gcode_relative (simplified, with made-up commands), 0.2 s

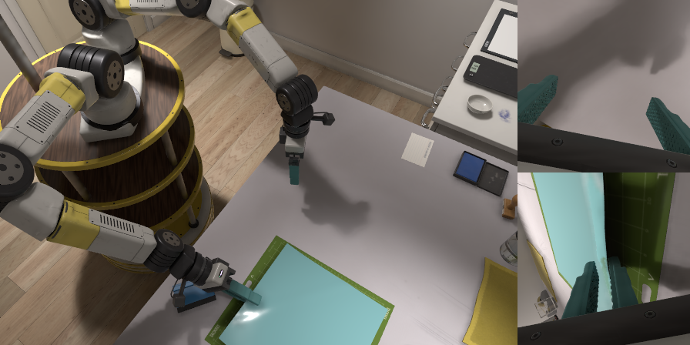R 384 -705 775, 71 -41 -57, -50 28 -82, 16. L 579 -376 854, 8 -4 -100, -37 -93 1, 110. Camera 351 -961 1699, 11 56 -82, 98 -20 -1

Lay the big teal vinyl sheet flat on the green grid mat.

G4 P0
